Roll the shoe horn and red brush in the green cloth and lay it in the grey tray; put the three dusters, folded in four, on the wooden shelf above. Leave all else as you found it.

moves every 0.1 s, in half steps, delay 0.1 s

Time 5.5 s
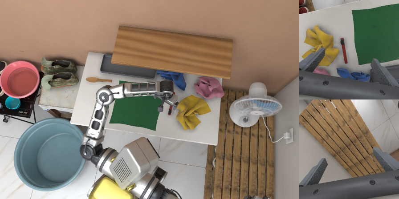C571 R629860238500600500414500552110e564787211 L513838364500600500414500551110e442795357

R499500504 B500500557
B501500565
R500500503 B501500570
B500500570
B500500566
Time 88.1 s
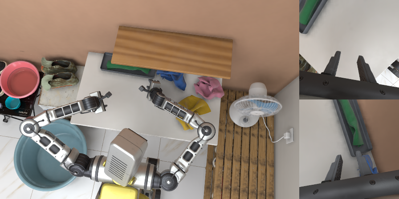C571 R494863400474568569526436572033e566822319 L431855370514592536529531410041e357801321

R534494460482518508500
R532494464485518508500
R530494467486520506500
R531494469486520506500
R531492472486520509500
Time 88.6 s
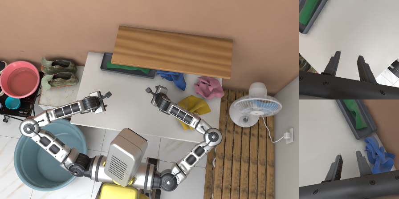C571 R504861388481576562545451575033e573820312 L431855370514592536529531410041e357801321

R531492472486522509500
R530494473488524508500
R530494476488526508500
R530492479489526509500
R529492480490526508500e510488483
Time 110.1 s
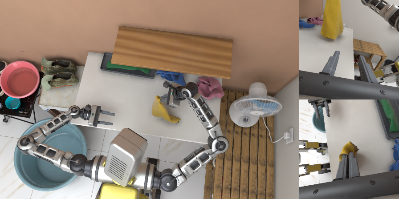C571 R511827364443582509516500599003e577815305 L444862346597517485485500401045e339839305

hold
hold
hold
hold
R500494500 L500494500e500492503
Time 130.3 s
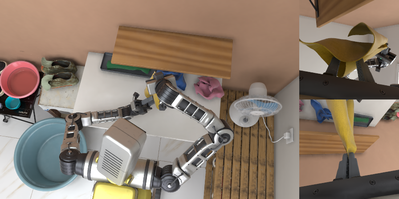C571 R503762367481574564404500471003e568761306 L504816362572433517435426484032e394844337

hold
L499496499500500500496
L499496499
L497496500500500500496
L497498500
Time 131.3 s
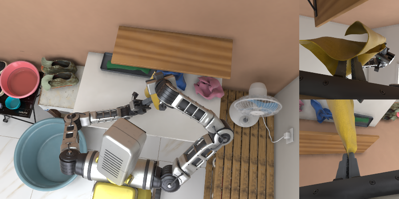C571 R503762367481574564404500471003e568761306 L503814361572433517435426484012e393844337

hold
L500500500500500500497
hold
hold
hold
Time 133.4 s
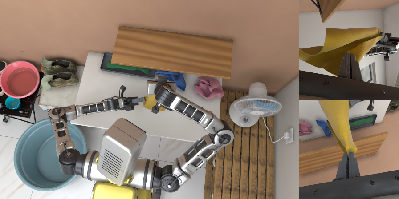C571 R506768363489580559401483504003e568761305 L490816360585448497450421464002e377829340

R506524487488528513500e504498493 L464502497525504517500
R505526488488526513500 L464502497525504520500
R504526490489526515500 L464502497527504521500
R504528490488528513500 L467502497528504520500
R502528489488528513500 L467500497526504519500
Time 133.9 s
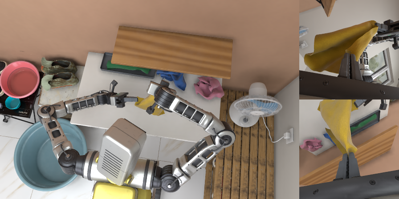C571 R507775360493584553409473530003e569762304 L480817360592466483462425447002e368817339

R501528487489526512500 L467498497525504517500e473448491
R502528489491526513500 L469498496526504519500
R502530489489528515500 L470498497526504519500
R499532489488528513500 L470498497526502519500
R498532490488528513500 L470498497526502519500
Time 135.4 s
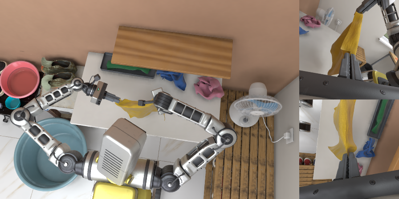C571 R506801351491595530471468590003e573768305 L457813357590534474485467407002e352788327

R491538489491526513500 L480490495526504519500
R490538491491526513500 L483492495526504519500
R488536492489528515500 L483492495525504517500
R488534492489526512500 L483490495522504517500e497476486
R488532492491522510500 L486490495521504516500e497474486
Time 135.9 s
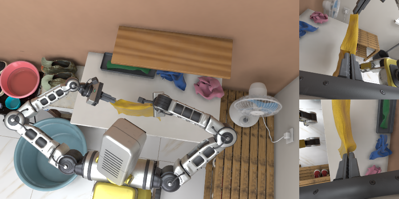C571 R503811349486596524499476597003e574772306 L452811356582554481486487402002e350782322

R490526493493518510500 L490492496519502515500
R493520496495516509500 L491496498515502511500
R494514497496510504500 L494496497510502507500
R496508499497506503500 L496498499506500503500
hold
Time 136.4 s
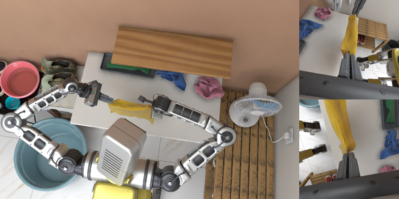C571 R500817347482596520514482597003e575775306 L450809355576564488485500401002e349778320

hold
hold
R500500500
hold
hold
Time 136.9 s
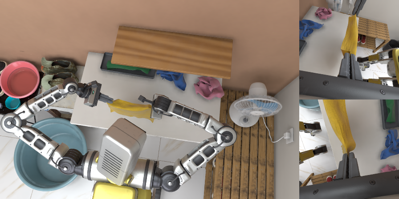C571 R500817347482596520515482597003e575775306 L449809355576564488485500401002e349778319

hold
hold
hold
hold
hold
R500504500 L500502500501500501500
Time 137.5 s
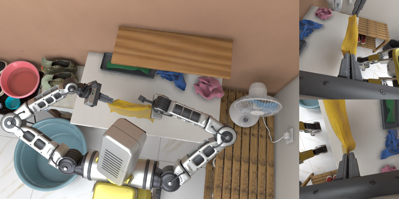C571 R500817347482596520515482597003e575775306 L450809355576564488485500401002e349778319

R500508500 L500506500
R501514501 L500514500500500503500
R501520501 L500522503500500503500
R503528503 L500530506500500503500
R503532506 L499534507502500504500
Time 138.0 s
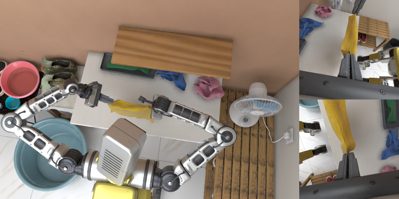C571 R501820348482596520514482597003e575776307 L450812355575565489485500401002e349778320

R503536511 L499538510
R503538514 L501538514501500501500
R504538520503500500500e500510503 L502538521504500501500
R504536525507500498500 L504536525507500498500
R504532531508500500500 L506534529510500498500e509504514
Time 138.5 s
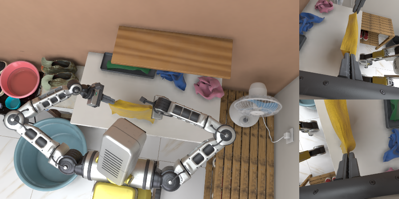C571 R501830351482596521515482597003e576780308 L450822358574567490485502401002e350781323

R504532531508500500500 L504532531510500498500e511502515
R506532532507500498500 L504532531508500500500
R506530532507500498500 L504532531508498500500
R504530531506500500500 L504530534508498500500
R506530532507500498500 L504528534508500500500
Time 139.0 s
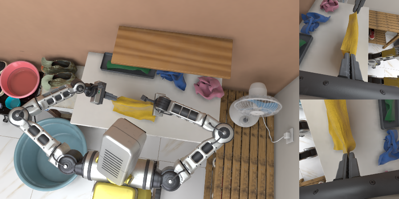C571 R503838359483595527514475596003e575784310 L451831367574567495485510402002e353782327

R504528534507500498500 L506528535510500498500
R506526535508500500500 L506528535508500497500
R504528534507500501500 L504528534507500498500
R504528534506502500500 L506528532508500500500
R504528534507500498500 L504528534508500500500
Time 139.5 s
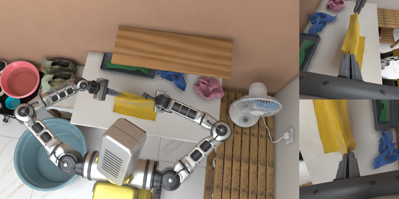C571 R504847369484593533514469594003e574789313 L453839377575566500485518403002e357787333

R506528535507500498500 L506528535508500500500
R506528535506500500500 L506528535507500498500
R506526535506500500500 L504528534507498498500
R504526534507500498500 L504526534508498500500
R506526532507500498500 L506526535508500500500e516514515
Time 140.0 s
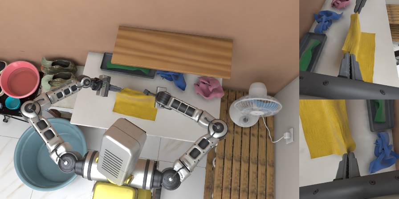C571 R505854378485591538514464592003e572793315 L454846385576565504485524404002e360791336

R506526535506500500500 L506526535507500498500e519516517
R506526535506500500500 L506526535507500498500e521518516
R506526535506500500500e489512512 L506526535507500498500
R506526535506500500500 L505526537506500500500e519522515
R503520535 L504520534506500500500
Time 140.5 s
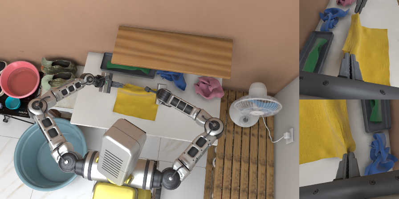C571 R507861387486589542513459590003e569797318 L455854394577564509485530406002e366795341

R504524528503500500500 L503524530
R503514527 L506514527504498498500
R504512520503500500500 L504514520
R502508513 L502510513
R500504508 L500504508
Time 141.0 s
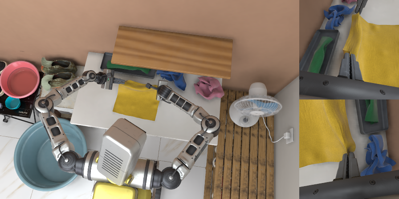C571 R508866395486588545513457589003e566800321 L457859402577563511486534407002e370801344

R500502503
hold
hold
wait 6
R499500499501500499500 L499500499
R500498494 L498500496503500500500
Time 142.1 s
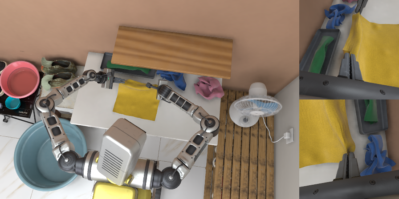C571 R508867396486588545513456589003e566801321 L457859403577563511486534407002e371801344

R498498487503502500500 L497498489504500501500
R496498483504502498500 L495498482507500501500
R495498476504500498500 L490496478507498501500
R494496471506500497500e511492491 L489498474509498502500
R496498466506502497500e511490491 L487498469511498502500
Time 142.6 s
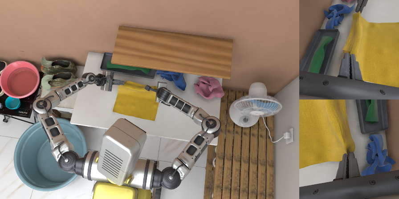C571 R507866391487587548513453587003e568800319 L455859399576563515487539409002e366799341

R493500466506502497500 L488498465513500501500
R494500468507502495500 L488500465511500502500
R496502469507502495500 L489500468511500502500
R494504471506502497500 L489504468511500502500
R493506472506502497500 L487508467514500502500
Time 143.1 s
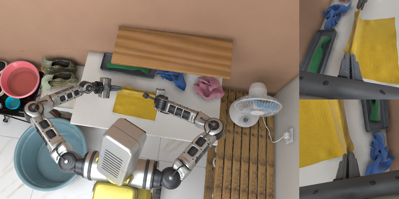C571 R506866383491584553513448584003e570799318 L452858391575562522486547413002e360796336

R494508473506504497500 L489512468514500502500
R496508475506506497500 L489514468513500504500
R496510478506506497500 L490518467513500504500
R496512478506506497500 L490520467514500502500
R496514478506504497500 L490520469513502501500
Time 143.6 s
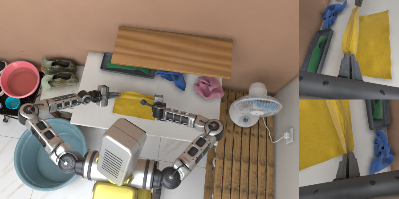C571 R504868376495581558514443581003e570802317 L449862382574561530485558420002e357791333

R496512478506504497500 L490520472513500501500e506478503
R496514478507504495500 L490522472514498502500e500492500
R496514478508504497500 L489524474514498505500e497510497
R496516478508504497500 L490526475513498504500e491520495
R498516479507504495500 L490528475513496504500e491526495
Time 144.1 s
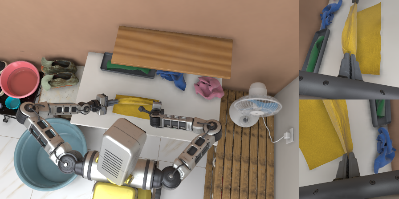C571 R503871370500578563516438577003e569806318 L447867374573557538485567428002e357788333

R498518479507504495500 L492528476514496502500e491532495
R498518482507504495500 L493528478513498501500e487536491
R499520483506504497500 L495528482510498501500e487538491
R499518486504502496500e497512503 L497526486507498501500e490536491
R501516487504502496500e490512505 L495522490504498501500e492530490
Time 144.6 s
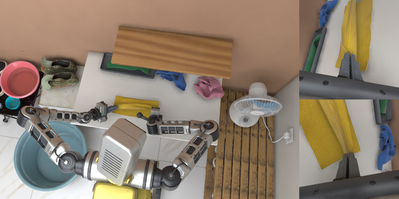C571 R502876365504573568516433572003e567812318 L445875368571554546485575435002e354797331

R500514492 L495518493504498501500e494524492
R500510494501502499500 L496512496503498500500e495518493
R503506497501502499500 L499506499e494514492
L499502501e498508496
hold
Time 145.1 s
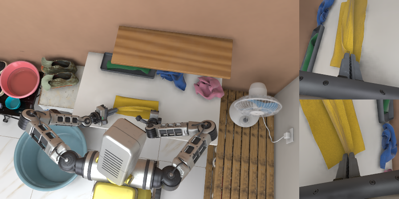C571 R502879362506572570516430570003e565815319 L445879366570553548486576437002e353803329

hold
hold
R503496503 L499496504
R502492504 L499490507
R503486508497500500500 L501480514499500501500e496490496
R505480513496498502500 L504470520496498502500e496486496
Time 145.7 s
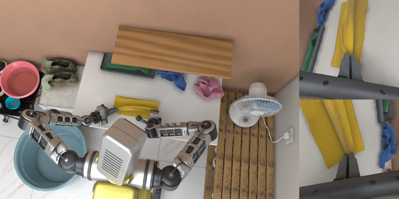C571 R502879363507571570516430570003e565814319 L445879366570553548486576437002e353803329

R506474517 L506464527
R507472520496500502500 L506460532497500500500
R504472522496500502500 L507460534496500502500
R505472524496500502500 L506462535496500502500
R505474524496500502500 L507462536496500502500
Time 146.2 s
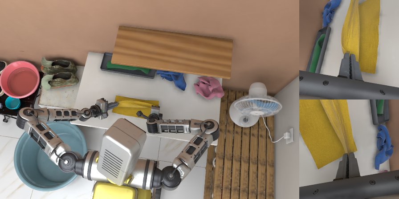C571 R502872367505574567516433572003e567809319 L446870373569555546485574434002e354796330

R504474525494498503500 L507462536494500500500
R506474527494498503500 L509464538496500502500
R507476528496498502500 L509466538496500502500
R506482529496500502500 L509474541496500502500
R506488529496500502500 L508484545496500502500
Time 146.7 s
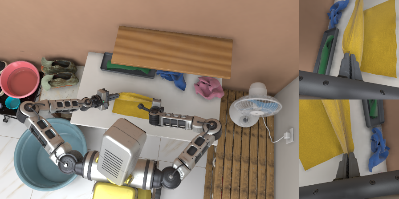C571 R504866374502577564517437576003e569804318 L449860383569558544484571431002e359785334

R506492532496498502500 L508492545496500502500
R507494534496498502500e496484504 L508496545496500502500
R506496532497500503500 L508500542496498502500
R506498527497500503500 L505502539497498500500
R504500520 L504500528
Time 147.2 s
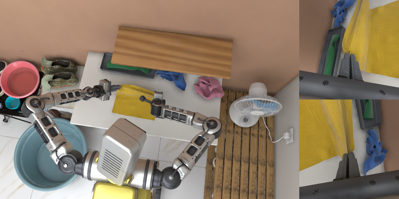C571 R505863382500579561517440578003e568800319 L451858395568560541483568428002e366781339

R502498513 L502500515
R500500503 L499500504
R501500496 L497502494
R499504489 L495504485
R498506485501500499500 L495506476
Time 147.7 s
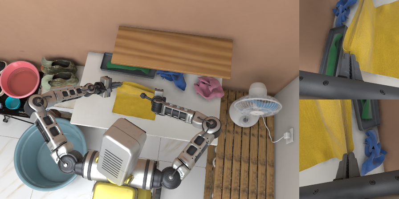C571 R506863385500580560518441578003e568800320 L452858398568560541484567428002e368782340

R498508479 L492510471503500500500
R497508476501500499500 L491514468
R496510475503502497500 L491514468503500500500
R496512478 L491516468503500500500
R496512478504502498500 L491518468503500500500
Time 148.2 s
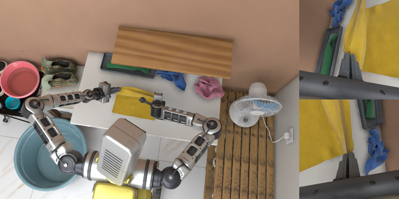C571 R505865380501579562517439577003e568802319 L450861390569559542484569429002e363784337

R496514475 L492518471504500498500
R497514473503500497500 L493520472504500498500
R496514475504500496500 L493522472504500498500
R496516475506502497500 L492524473504498501500
R497520476504502498500 L492526473504498501500
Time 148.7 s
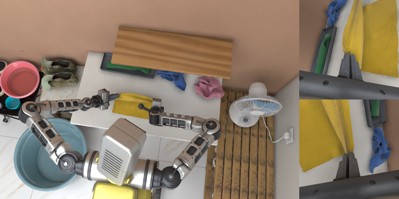C571 R503869373503576564516436575003e568806319 L448866382569557544485571432002e358791334

R496520478504502498500 L493528478506500500500e479540484
R498520479 L495528479
R496522480503500497500 L492530482504500498500
R501526482503502497500 L495530482506500500500
R499524486503502497500 L495530485506498500500
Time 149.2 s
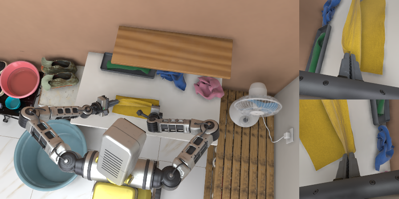C571 R502874367505574567516433573003e567810319 L447873376570555546485574434002e354800330

R499520489e493508505 L495526487504498498500
R500516492501500499500 L495520493
R501510496 L496512499503500500500
L497506500
R503502500
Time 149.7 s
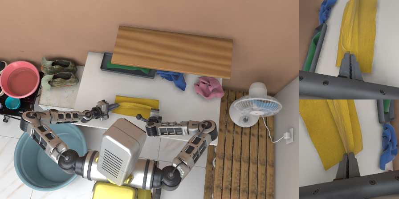C571 R502879364506573568516432571003e566814319 L446879373570553548486576437002e352807328

hold
hold
L499502499
R501500499 L497502494499498501500
R500500497 L497502489
R501502496 L495502485496500502500
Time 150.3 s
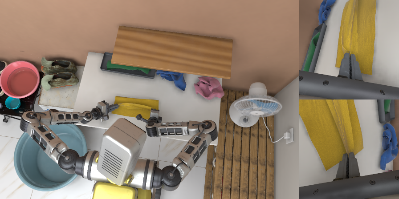C571 R502879364506573568516432571003e566814319 L446879372570553548486576437002e352808328

R500502494497502500500 L494502483
R501502493 L495502482496500502500
L497504486
R501502499500500500510 L497502492499498501510
R503500500500500500505 L496502496500498500505
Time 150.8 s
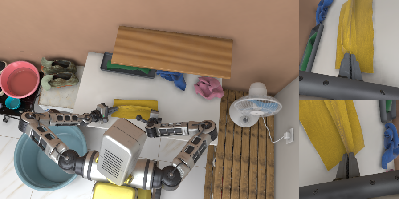C571 R502880362506574567516433572003e566814319 L445880368570554547485575435003e351807327

R500500500500500500511
R499498501 L500500500497500500504
hold
hold
R500500500500500500504 L501502499500500500504
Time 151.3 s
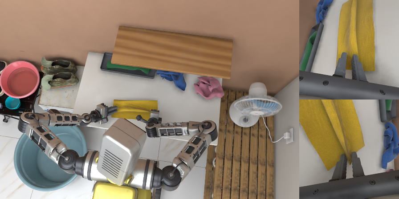C571 R502880362506574567516433572014e566814319 L445880367569555547486574435014e351806326

hold
hold
R500500497 L500504497
R500500497497500500500 L498504496
R500500494 L494502492
R498498490496500502500 L491502489497502500500
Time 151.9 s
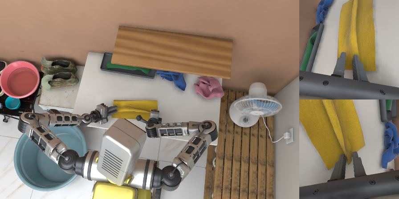C571 R502880362506574567516433573018e566814319 L445879367569554547486575435017e351806326

R496500483490498502500 L488500486
R496500480487500502500 L484498485496502499500
R496500475486500503500 L481494485494504497500
R496498469482500505505 L478492491494506497500
R495492461476502505500 L477488498493506496500
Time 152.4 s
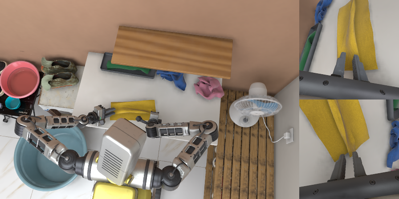C571 R501880357504580560517440578018e567813318 L441879364571555544485573433018e347805321

R492486455472506504505 L475486504491506495505
R493480466473508506500 L471480506488508492500
R496478483478510507504 L468474506487510491506
R498478496482514505500 L464468507485512489500
R497480500483516504503 L464464510487512491504
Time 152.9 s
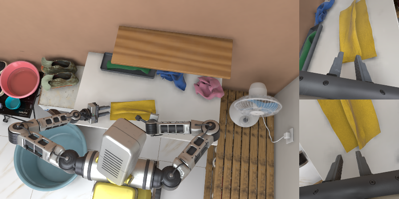C571 R500875349502591541525460588032e568809318 L434874364577554534484567428028e342804312

R496480502486518503500e489482512 L467464510487510494500
R496478502487522502504 L472464510489506498503
R496478502487524502500 L475466513487504499500
R494478503489526501503 L475466515486502501500
R493478505491530498500 L477464520482498502500
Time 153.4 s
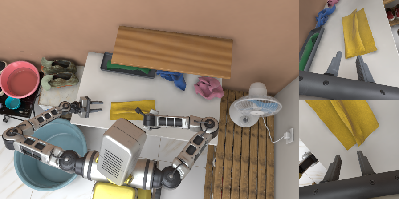C571 R499870349506596528542473587039e566805321 L425864367582554521482559421035e339801306

R492478506493532496500 L480464522482496502504
R492478506496532496500 L483468522482494502500
R493480505498530496503 L485470522482492505500
R493482505500526497500 L488474519485494505500
R495486506501522496500 L492480515489494503500
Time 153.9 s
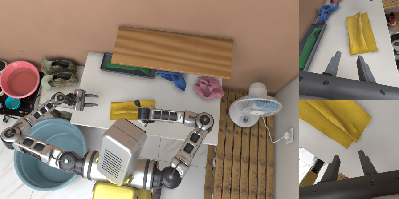C571 R497864350515597519564476573045e559803326 L420855372579559515484544412039e339799307

R497492503501516496500 L496488510492496503500
R499496501501508499500 L497492506
R499498501500504500500 L500496503497498500500
hold
L500500500500500500500
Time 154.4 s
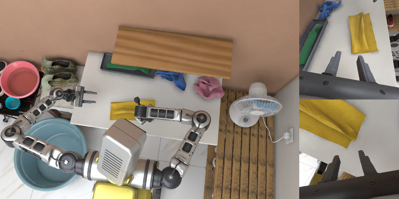C571 R496862351520597517572474564045e556803328 L419852375577562514486538408039e340798308

hold
hold
L500500500499498501500
R500502500500502500500 L501502499496496502503
R500504500500504503500 L503504494492494503500
R500506500500506503500 L504504493487492505500
